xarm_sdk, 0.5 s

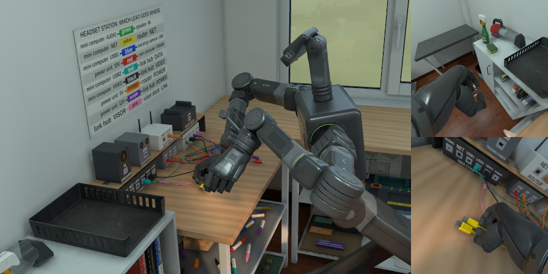R 465 -181 -3, 6 16 -99, 93 -36 0, 0, tips 17 36 106, 18 58 108, 7 43 74, -10 40 66, -21 39 60. L 400 335 268, 35 -22 -91, -53 -85 0, 7, tips 17 -31 107, 18 -62 108, 6 -43 74, -10 -40 66, -22 -39 60. Base. Camera 331 1512 907, 6 -92 -38, -100 -5 -6
right.set_servo_cartesian([464.6, -181.0, -3.0, -179.9, -9.8, 68.7])
right.set_gripper_position(0)
right.move_thumb(17.4, 36.2, 106.1)
right.move_index(18.4, 57.9, 107.6)
right.move_middle(6.6, 43.1, 74.0)
right.move_ring(-9.8, 40.0, 66.3)
right.move_little(-21.3, 39.3, 59.9)
left.set_servo_cartesian([400.2, 335.4, 267.7, 179.8, -24.3, -31.6])
left.set_gripper_position(58)
left.move_thumb(17.3, -31.4, 106.7)
left.move_index(17.8, -62.5, 107.6)
left.move_middle(6.0, -43.4, 73.7)
left.move_ring(-9.8, -40.2, 66.1)
left.move_little(-21.7, -38.7, 59.6)
base.move(0.0, 0.0, 0.0)

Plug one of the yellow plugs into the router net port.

right.set_servo_cartesian([464.7, -181.3, -3.3, -179.9, -9.8, 68.7])
right.move_thumb(19.5, 52.3, 96.3)
right.move_index(21.6, 39.2, 97.3)
right.move_middle(6.6, 43.1, 72.0)
right.move_ring(-9.8, 40.0, 63.3)
right.move_little(-21.3, 39.3, 57.9)
left.set_servo_cartesian([400.3, 335.2, 267.9, 179.8, -24.3, -31.7])
left.set_gripper_position(57)
left.move_thumb(17.1, -31.5, 106.6)
left.move_index(17.4, -62.7, 107.5)
left.move_middle(5.8, -43.7, 74.1)
left.move_ring(-10.0, -40.2, 66.5)
left.move_little(-21.5, -38.6, 59.6)
